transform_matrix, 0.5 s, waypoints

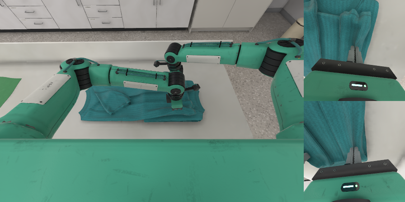R 602 -137 888, 0 -18 -98, 100 0 0, 2. L 431 -130 887, 0 -17 -98, -100 0 0, 2. Base. Head 0 60. Camera 123 -1 1491, 50 0 -87, 0 -100 0
right matrix: -0.004 1.000 -0.003 0.602 0.985 0.003 -0.175 -0.137 -0.175 -0.004 -0.985 0.888; gripper: 0.002
left matrix: 0.004 -1.000 0.002 0.431 -0.985 -0.004 -0.173 -0.130 0.173 -0.001 -0.985 0.887; gripper: 0.002
base: 0.000 0.000 0.000
head: 0.001 1.049

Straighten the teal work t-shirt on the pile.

right matrix: -0.006 1.000 -0.007 0.602 0.927 0.003 -0.376 -0.133 -0.376 -0.009 -0.927 0.918; gripper: 0.000
left matrix: 0.002 -1.000 0.002 0.432 -0.929 -0.003 -0.369 -0.127 0.369 -0.001 -0.929 0.917; gripper: 0.000
head: 0.001 1.046
